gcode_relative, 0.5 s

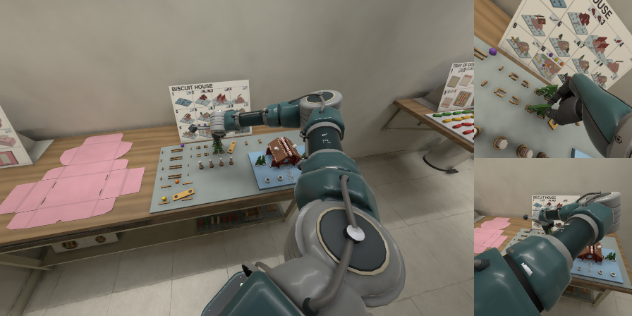R 600 -381 93, 3 -2 -100, 84 -54 3, 0, tips 15 35 125, 16 54 126, 6 44 74, -10 40 66, -21 39 60. Base. Head -43 49. Camera 111 -59 632, 48 -45 -75, -68 -73 0

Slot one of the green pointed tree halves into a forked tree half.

G91 G1 X-0.3 Y0.2 Z12.5
M100 (thumb) 1.0 5.3 -1.5
M100 (index) 0.4 -4.4 -1.7
M100 (middle) 0.2 0.1 -5.1
M100 (ring) 0.1 0.3 -5.0
M100 (little) 0.7 0.0 -3.5
